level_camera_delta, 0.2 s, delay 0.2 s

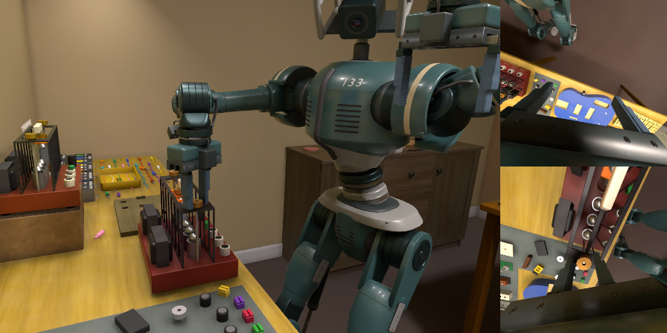R -106 254 694, 0 100 0, 59 0 81, 35. L 273 28 519, 0 100 0, 56 0 -83, 110. Base. Camera 437, 1 25 97, 100 -2 0

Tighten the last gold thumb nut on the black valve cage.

R519454518500490500545 L500500500 B500500500
